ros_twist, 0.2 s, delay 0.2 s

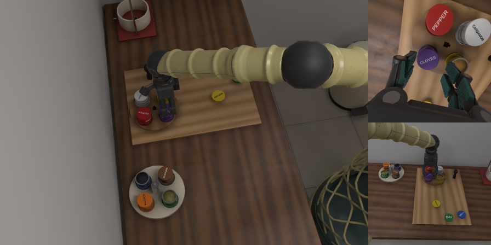R 759 -560 97, -1 -1 -100, -27 -96 1, 64. Base. Camera 974 216 1341, -16 -47 -87, -91 41 -5

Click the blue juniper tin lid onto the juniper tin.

twist: {linear: {x: -0.215, y: -0.079, z: -0.029}, angular: {x: 0.00, y: -0.02, z: -0.38}}
gripper: {position: 0.064}
cmd_vel: {linear: {x: 0.000, y: 0.000}, angular: {z: 0.00}}
